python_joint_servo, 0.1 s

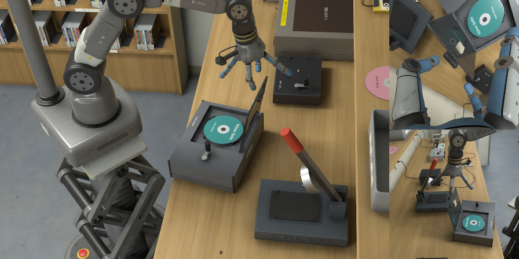R joints 38 27 79 -3 64 -78, 380 -291 298, 10 -14 -99, 76 65 -1, 60, tips 0 -39 123, 93 0 112, 0 35 123, -93 0 112. Torso joints 288. Camera -391 -1260 1364, 35 61 -71, 82 -57 -9
arm.servo_j([0.660, 0.473, 1.378, -0.047, 1.124, -1.356])
arm.gripper.move(0.060)
arm.move_thumb(0.000, -0.039, 0.123)
arm.move_index(0.093, 0.000, 0.112)
arm.move_middle(0.000, 0.035, 0.123)
arm.move_ring(-0.093, 0.000, 0.112)
torso.move(0.288)

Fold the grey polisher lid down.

arm.servo_j([0.666, 0.486, 1.402, -0.064, 1.068, -1.239])
arm.gripper.move(0.040)
arm.move_thumb(0.000, -0.036, 0.122)
arm.move_index(0.096, 0.000, 0.109)
arm.move_middle(0.000, 0.030, 0.122)
arm.move_ring(-0.096, 0.000, 0.109)
